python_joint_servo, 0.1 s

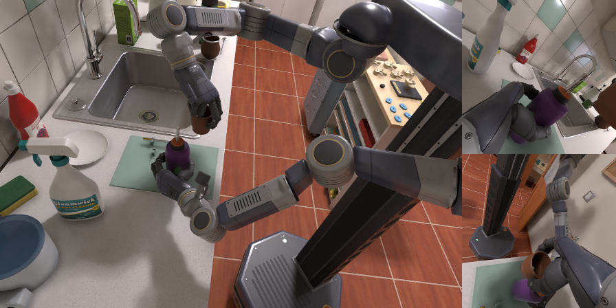R joints 65 84 -78 80 120 -104 -90, 415 -299 229, -1 0 -100, -39 92 0, 51, tips 15 14 124, 24 79 125, 6 80 125, -10 43 56, -22 42 51. L joints -51 66 113 35 -3 -67 -39, 485 -288 93, -49 -84 -24, -86 51 1, 58, tips 15 -10 124, 24 -83 125, 7 -83 125, -10 -43 56, -22 -42 51. Torso joints 700. Base. Camera 661 214 720, -39 -56 -73, -89 43 14
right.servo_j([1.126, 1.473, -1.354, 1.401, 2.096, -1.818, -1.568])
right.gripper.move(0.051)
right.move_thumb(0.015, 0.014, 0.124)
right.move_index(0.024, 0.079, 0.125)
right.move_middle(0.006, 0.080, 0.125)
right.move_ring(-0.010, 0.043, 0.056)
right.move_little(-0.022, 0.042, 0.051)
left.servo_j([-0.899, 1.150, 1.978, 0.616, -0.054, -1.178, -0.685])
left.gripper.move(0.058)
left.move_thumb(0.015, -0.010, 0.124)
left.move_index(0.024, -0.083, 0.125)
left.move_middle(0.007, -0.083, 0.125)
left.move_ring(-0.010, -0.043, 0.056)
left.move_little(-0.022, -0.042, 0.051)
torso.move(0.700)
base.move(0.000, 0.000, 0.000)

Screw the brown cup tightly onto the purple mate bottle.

right.servo_j([1.021, 1.580, -1.355, 1.276, 2.178, -1.852, -1.586])
right.gripper.move(0.036)
right.move_thumb(0.017, 0.045, 0.117)
right.move_index(0.023, 0.062, 0.122)
right.move_middle(0.006, 0.064, 0.121)
left.servo_j([-0.894, 1.148, 1.982, 0.608, -0.056, -1.174, -0.690])
left.gripper.move(0.043)
left.move_thumb(0.016, -0.041, 0.118)
left.move_index(0.022, -0.067, 0.123)
left.move_middle(0.006, -0.067, 0.121)
left.move_ring(-0.010, -0.043, 0.055)
left.move_little(-0.021, -0.041, 0.052)
torso.move(0.701)
